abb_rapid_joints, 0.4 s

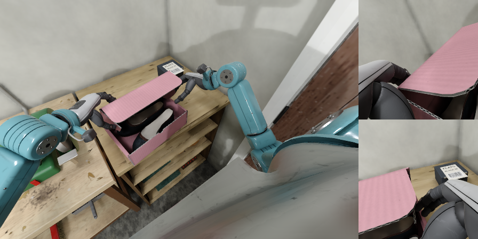R joints 8 24 15 121 48 -79 49, 467 -278 189, 23 71 -66, 91 -40 -12, 65, tips 15 6 125, 21 85 126, 4 88 126. L joints 46 21 -52 111 32 -58 40, 484 -41 209, 14 -45 -88, -82 45 -36, 68, tips 17 -6 124, 21 -90 125, 4 -88 125. Torso joints 412. Base. Head -34 52. Camera 99 -43 582, 51 -35 -78, -56 -83 0
T_ROB_R: MoveAbsJ [8.2,24.0,15.5,121.1,47.8,-79.5,48.8], vmax, fine, tool0;
T_ROB_R: g_MoveTo 65.2;
T_ROB_R: Set_thumb [15.5,6.4,124.8];
T_ROB_R: Set_index [21.1,85.5,125.8];
T_ROB_R: Set_middle [3.6,87.6,125.6];
T_ROB_L: MoveAbsJ [46.5,21.4,-51.8,110.9,32.3,-58.5,40.3], vmax, fine, tool0;
T_ROB_L: g_MoveTo 67.8;
T_ROB_L: Set_thumb [16.6,-6.0,124.1];
T_ROB_L: Set_index [21.4,-89.8,125.5];
T_ROB_L: Set_middle [4.5,-87.8,125.3];
Set_torso [411.6];
Set_base [0.0,0.0,0.0];
Set_head [-34.3,51.7];

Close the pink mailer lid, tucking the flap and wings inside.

T_ROB_R: MoveAbsJ [6.4,25.1,16.6,118.7,51.1,-79.0,45.4], vmax, fine, tool0;
T_ROB_R: g_MoveTo 64.6;
T_ROB_R: Set_thumb [15.5,6.5,124.8];
T_ROB_R: Set_index [21.9,84.9,125.7];
T_ROB_R: Set_middle [3.6,87.7,125.6];
T_ROB_L: MoveAbsJ [40.9,23.2,-52.8,114.5,24.6,-55.0,41.2], vmax, fine, tool0;
T_ROB_L: g_MoveTo 53.2;
T_ROB_L: Set_thumb [17.0,-7.9,124.1];
T_ROB_L: Set_index [21.8,-86.3,125.4];
T_ROB_L: Set_middle [4.5,-87.9,125.3];
Set_base [0.2,0.2,0.0];
